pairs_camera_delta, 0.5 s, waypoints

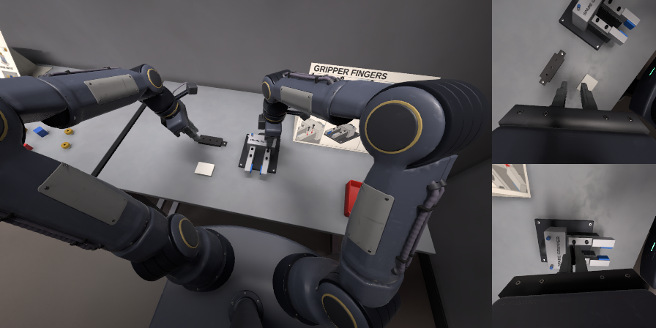R 83 -78 664, 0 52 85, -8 85 -52, 4. L -172 -102 635, 33 40 86, 31 81 -50, 25. Base. Head 13 58. Camera 645, 0 -52 -85

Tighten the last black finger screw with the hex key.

R: position x=-1 y=-4 z=-6 rotation rx=+0.0 ry=-2.5 rz=-4.2 grip=-4 | L: position x=+0 y=+0 z=+0 | base forward=+0 left=+0 turn_left=+0.0
